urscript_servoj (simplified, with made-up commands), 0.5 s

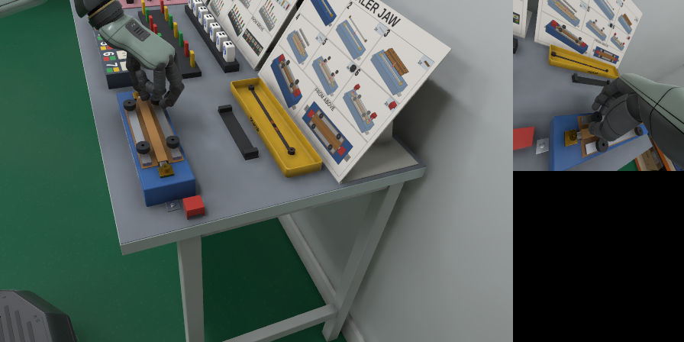R joints -14 8 88 -32 -78 61, 604 29 878, -1 0 -100, 70 -72 -1, 26, tips 19 34 149, 31 79 150, 8 79 149, -13 48 80. Torso joints 789. Base. Camera 375 -690 1361, 42 61 -68, 86 -51 7
servoj([-0.2385, 0.1461, 1.5417, -0.5568, -1.3697, 1.0591])
rq_move(197)
set_thumb([0.019, 0.034, 0.149])
set_index([0.031, 0.079, 0.150])
set_middle([0.008, 0.079, 0.149])
set_ring([-0.013, 0.048, 0.080])
set_torso([0.789])
set_base([0.000, 0.000, 0.0000])

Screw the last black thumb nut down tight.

servoj([-0.0778, 0.0452, 1.6611, -0.1844, -1.0805, 0.3086])
set_base([0.000, 0.000, -0.0002])
